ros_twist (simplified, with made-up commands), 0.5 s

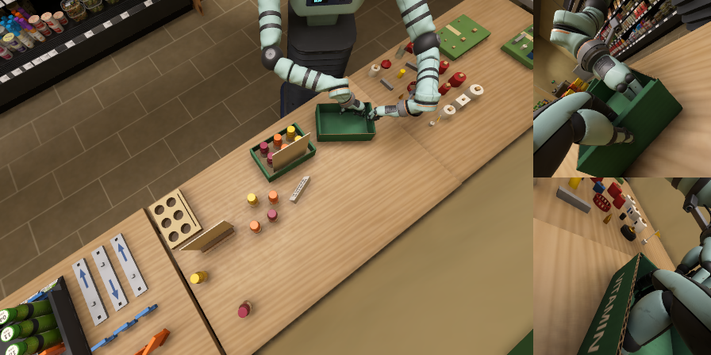R 494 116 11, 0 2 -100, 16 99 2, 63, tips 14 -13 101, 12 89 104, 5 37 62. L 547 184 48, -2 -18 -98, 9 98 -18, 0, tips 12 -39 105, 13 -55 104, 5 -38 53. Base. Camera 1104 -210 956, -32 -6 -95, 0 100 -6

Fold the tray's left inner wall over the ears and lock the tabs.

right_twist: {linear: {x: -0.001, y: 0.000, z: 0.000}, angular: {x: 0.00, y: 0.00, z: 0.00}}
right_gripper: {position: 0.060}
right_thumb: {thumb_x: -0.003, thumb_y: 0.004, thumb_z: 0.002}
right_index: {index_x: 0.002, index_y: 0.003, index_z: -0.001}
right_middle: {middle_x: 0.000, middle_y: 0.000, middle_z: 0.000}
left_twist: {linear: {x: 0.000, y: 0.003, z: -0.014}, angular: {x: 0.21, y: -0.02, z: 0.00}}
left_gripper: {position: 0.000}
left_thumb: {thumb_x: -0.006, thumb_y: 0.021, thumb_z: 0.018}
left_index: {index_x: -0.004, index_y: -0.024, index_z: 0.014}
left_middle: {middle_x: 0.000, middle_y: 0.000, middle_z: 0.000}
cmd_vel: {linear: {x: 0.000, y: 0.000}, angular: {z: 0.000}}
